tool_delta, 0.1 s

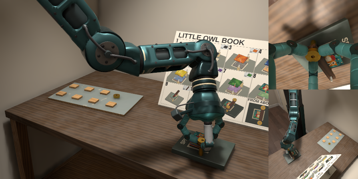R 191 430 643, 6 100 1, 0 -1 100, 21, tips 0 -19 135, 16 9 136, -16 9 136. Base. Camera 1330, 1 39 92, 100 -2 0

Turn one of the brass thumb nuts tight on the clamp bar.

R500499499500501556485t500503498i494496496m507496496 B500500500
